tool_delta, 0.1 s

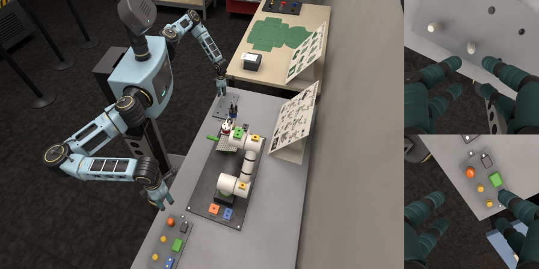R -203 821 326, 1 100 0, 61 0 -79, 58, tips 18 -37 131, 19 37 131, -19 37 131, -19 -37 131. L 63 1064 1150, 0 100 0, 15 0 -99, 21, tips 19 19 131, 19 -19 131, -19 -18 131, -19 19 131. Base. Camera 1896, -5 80 60, 100 6 0

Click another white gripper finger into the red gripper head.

R501500500500500500501t500499500i500500500m500501500r500499500 L500500541501500500501i500500500m500500500r500500500 B500500500
